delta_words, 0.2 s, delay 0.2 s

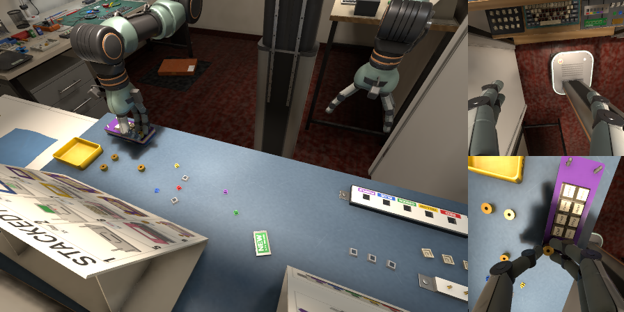R -272 422 469, 0 100 0, 13 0 99, 9, tips 0 -13 145, 12 13 146, -12 13 147. L 322 409 500, 0 100 1, -87 -1 49, 126, tips 0 75 145, 12 -74 147, -12 -74 147. Base. Camera 471, -2 75 67, 100 3 0

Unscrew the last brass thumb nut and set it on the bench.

R right 2 away 1 ccw 43 close 9t500508496i500491497m500492497 L right 0 B500500500
